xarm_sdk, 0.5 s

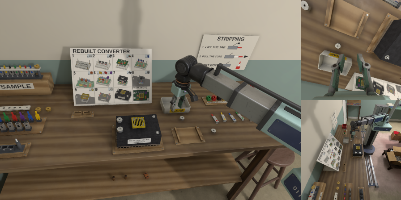R 448 -529 117, 0 0 -100, 92 40 0, 36. Base. Camera 742 155 753, -18 -74 -64, -98 15 9
arm.set_servo_cartesian([447.5, -528.5, 116.5, 179.8, 0.1, 113.7])
arm.set_gripper_position(321)
base.move(0.0, 0.0, 0.0)

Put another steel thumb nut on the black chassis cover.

arm.set_servo_cartesian([392.3, -549.8, 55.2, 180.0, 0.1, 135.1])
